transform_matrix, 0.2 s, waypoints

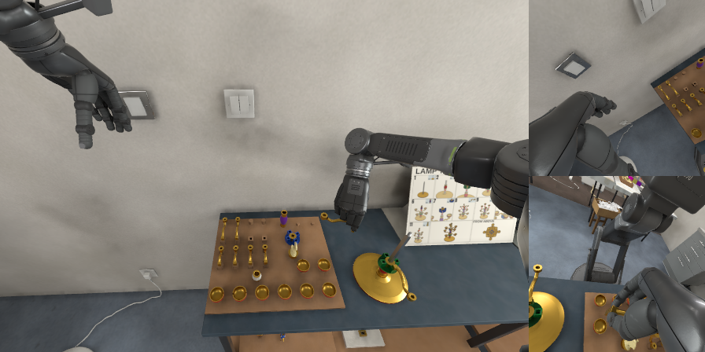R 431 -285 243, -7 -11 -99, -86 50 0, 0, tips 15 38 123, 16 58 124, 7 45 63, -10 43 56, -22 41 51. L 445 243 541, -26 0 -97, -97 0 26, 96, tips 15 12 123, 21 -106 124, 4 -106 125, -13 -107 122, -28 -104 102. Base. Head -5 39. Camera 79 -7 725, 77 -6 -64, -8 -100 0
right matrix: -0.500 -0.864 -0.067 0.431 -0.856 0.504 -0.113 -0.285 0.132 0.001 -0.991 0.243; gripper: 0.000; thumb: 0.015 0.038 0.123; index: 0.016 0.058 0.124; middle: 0.007 0.045 0.063; ring: -0.010 0.043 0.056; little: -0.022 0.041 0.051
left matrix: 0.001 -0.966 -0.259 0.445 -1.000 -0.002 0.004 0.243 -0.004 0.259 -0.966 0.541; gripper: 0.096; thumb: 0.015 0.012 0.123; index: 0.021 -0.106 0.124; middle: 0.004 -0.106 0.125; ring: -0.013 -0.107 0.122; little: -0.028 -0.104 0.102
base: 0.000 0.000 0.000
head: -0.082 0.687

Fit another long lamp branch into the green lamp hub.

right matrix: -0.244 -0.969 -0.035 0.411 -0.961 0.247 -0.127 -0.330 0.132 0.002 -0.991 0.209; thumb: 0.017 0.061 0.113; index: 0.021 0.036 0.113; middle: 0.007 0.045 0.062; ring: -0.011 0.042 0.056; little: -0.021 0.041 0.051
